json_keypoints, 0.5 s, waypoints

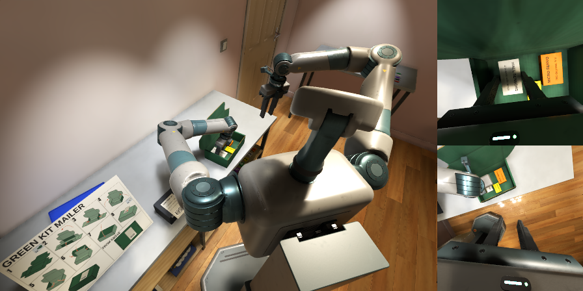R 551 -163 1218, 7 2 -100, 26 -97 0, 40. L 634 45 880, 14 14 -98, 73 -68 0, 63. Base. Camera -178 282 1845, 66 -19 -73, -24 -97 4
{"right": {"points": [543.4, -165.4, 1337.8, 543.5, -133.9, 1218.2, 559.0, -192.0, 1218.0]}, "left": {"points": [617.7, 28.3, 997.7, 664.3, 16.9, 880.1, 603.8, 73.6, 879.9]}, "base": [0.0, 0.0, 0.000]}

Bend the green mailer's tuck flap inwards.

{"right": {"points": [543.2, -165.3, 1337.9, 543.4, -133.9, 1218.2, 558.8, -192.0, 1218.1]}, "left": {"points": [607.2, 31.0, 1098.3, 653.1, 18.7, 980.5, 592.2, 75.0, 980.1]}, "base": [0.0, -0.1, 0.000]}
